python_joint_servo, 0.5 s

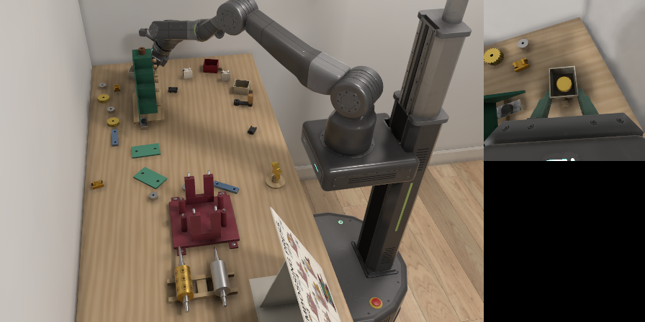R joints 45 81 26 24 44 -43, 663 -601 20, 55 -15 -82, -27 -96 0, 49. Torso joints 487. Base. Camera 627 1134 1097, -15 -73 -67, -98 19 2
arm.servo_j([0.787, 1.412, 0.460, 0.420, 0.767, -0.748])
arm.gripper.move(0.049)
torso.move(0.487)
base.move(0.000, 0.000, 0.000)

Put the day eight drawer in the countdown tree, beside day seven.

arm.servo_j([0.811, 1.307, 0.546, 0.471, 0.815, -0.849])
arm.gripper.move(0.046)
